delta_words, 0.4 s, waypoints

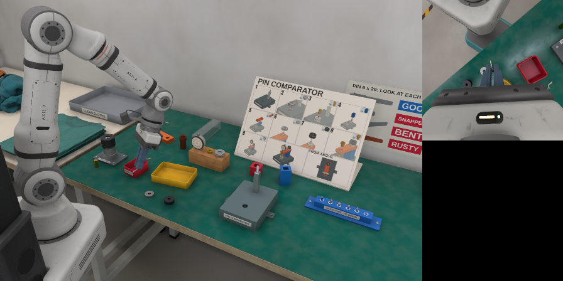R -232 646 1000, -32 92 -24, -45 8 89, 5. Camera 746, 0 49 87, 100 0 0

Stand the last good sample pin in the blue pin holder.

R right 139 up 16 near 65 tipaway 4 cw 9 tipright 16 close 5
